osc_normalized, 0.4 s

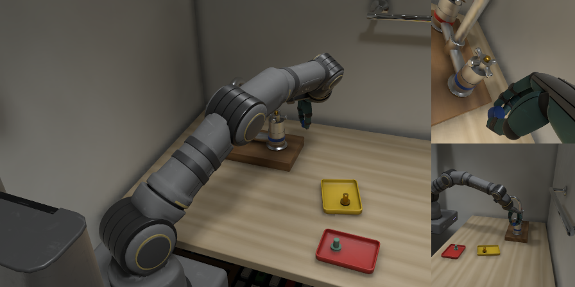R 647 -115 130, 0 0 -100, 86 50 0, 15, tips 13 24 104, 18 52 105, 3 51 105. Base. Camera -385 -404 763, 74 40 -54, 43 -90 -8

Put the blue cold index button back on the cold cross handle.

[0.061, 0.390, 0.092, 0.000, 0.000, 0.000, 1.00, 0.000, 0.000, 0.000, 0.000, 0.000, 0.000, 0.000, 0.000, 0.000, 0.000, 0.000, 0.000]
